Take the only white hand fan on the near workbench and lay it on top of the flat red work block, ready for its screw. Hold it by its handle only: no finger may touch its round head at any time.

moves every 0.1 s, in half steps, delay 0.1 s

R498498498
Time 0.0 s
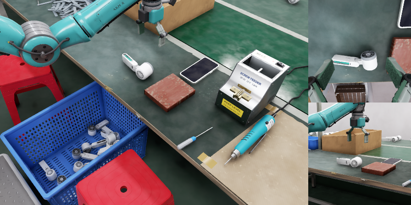C547 R499636457500600500569500427096

R492498501502510498500
R484500501504528496500
R476504502507544493500
R468506503510556495500
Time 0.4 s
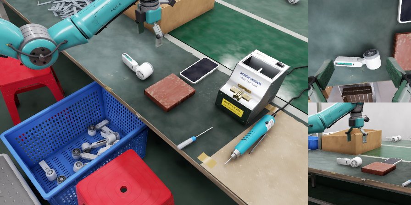C547 R497637458502600502558500418096

R464508503510564497500
R464508503508566499466
R464510503506566501500
R466512503506566503500
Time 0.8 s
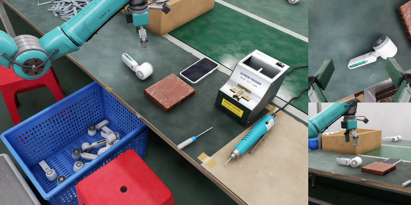C547 R490639458506600506513505401096

R466514503508566503500
R466516503506566503500
R468518501504566504500
R470518501504566504500
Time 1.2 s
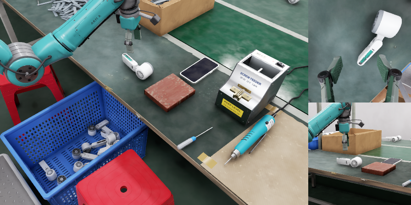C547 R483642459508599507464510407062

R472520500503564506500
R478522502501558508500
R482520502499548506500
R488514499498534504500
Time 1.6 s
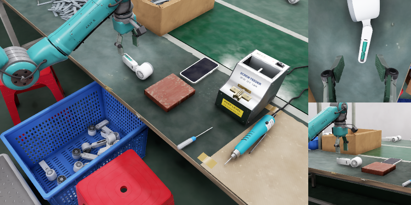C547 R478648460506600505426508433062

R492506499498520504500
hold
hold
hold
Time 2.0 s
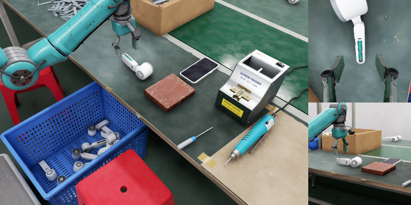C547 R476649460505600503418506443062

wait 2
R500494498
hold
R498496498
hold
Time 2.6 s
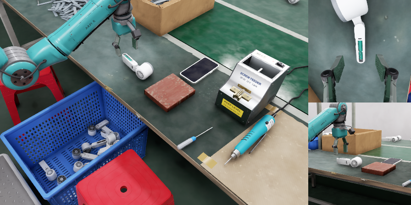C547 R476649460505600503418506443062

hold
R500508500
R500520500498500502500
R498532498495500506500
R498540498495500506500
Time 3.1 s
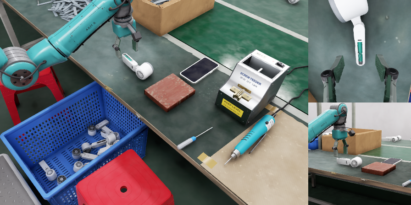C547 R476652460503600502418504443062

R500538498
R500528500500500502460
R500518500500500500460
R500510498500500500460
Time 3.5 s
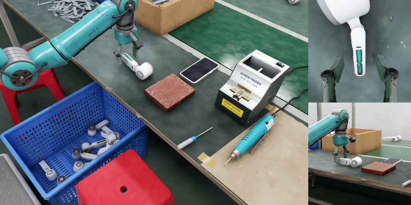C547 R476660460500600500418500443062

R498504498500500500500
R498498498500500500460
R498496500500500500464
hold
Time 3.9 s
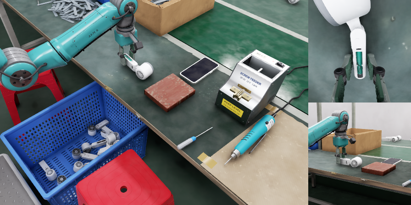C547 R476661460500600500418500443030

hold
hold
hold
R500478498
R501458494502498498500
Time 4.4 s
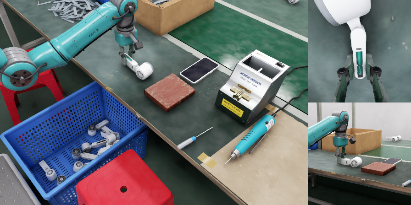C547 R476661460500600500418500443020

R511450483503488494500
R519454468503476492500
R528466455501468492500
R533478445499464494500
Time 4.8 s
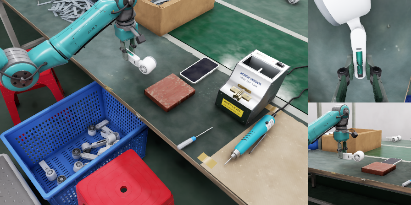C547 R479652456504600502423504436020

R537488439498462498500
R537494437498464498500
R537496439496464498500
R537498439496464500500
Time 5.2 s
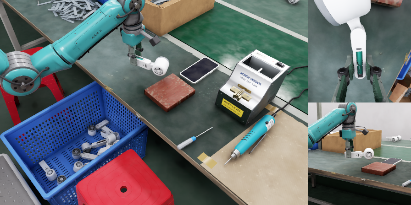C547 R487650443505600503444506417020

R537496439496464500500
R535498437496464500500
R537498437496464502500
R535498441496464502500
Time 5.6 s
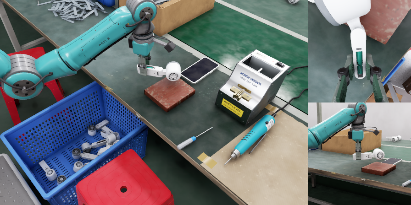C547 R495650430504600502469503405020

R532498447496468502500
R526502454496472502500
R519502466498482502500
R510502481500492500500
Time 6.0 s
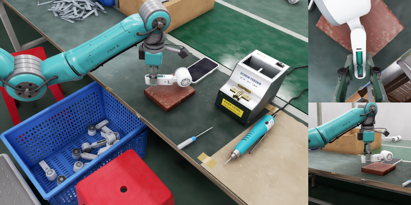C547 R503650418501600500494500400020

R503502492
hold
hold
hold
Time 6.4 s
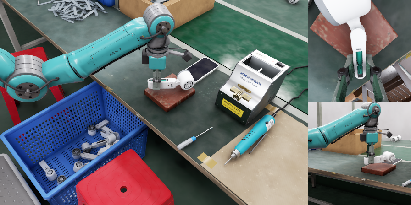C547 R504651416500600500497500400020

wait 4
R496506500500498500500
R496516500
R498518500
R500512500
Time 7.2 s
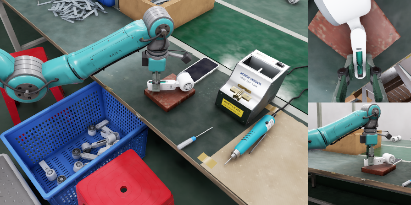C547 R504654416500600500498500400020

hold
hold
R498500498500500500532
hold
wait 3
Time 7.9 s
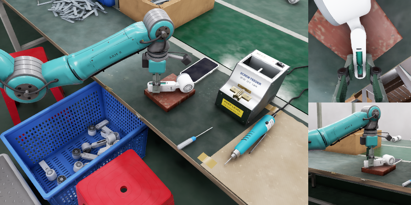C547 R504655416500600500498500400020

hold
R498496500
hold
R498492500
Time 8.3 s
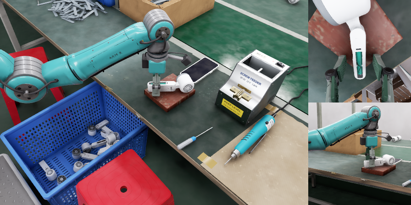C547 R504655416500600500498500400052

R500476498502500496500
R500454500503500490500
R500432500505500484500
R500420500506500481500
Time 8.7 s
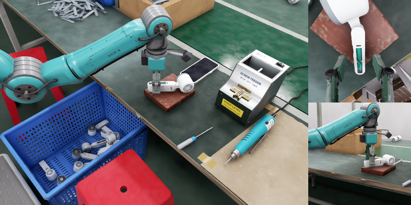C547 R504652416502600501498501400052

R500430500505500484500
R500448500503500488500
R498472500
R498490498
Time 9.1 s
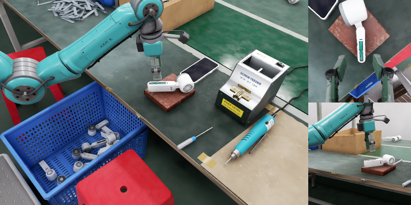C547 R505637416515599504498505400052

hold
hold
hold
hold
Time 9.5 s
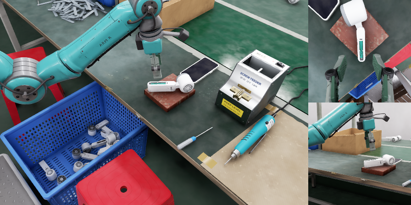C547 R505635416516599505498505400052

hold
hold
hold
hold
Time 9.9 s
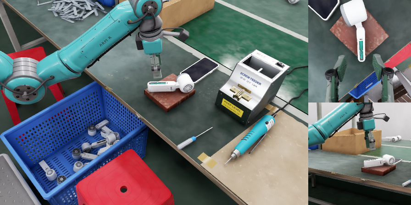C547 R504635416516599505498505400052

done
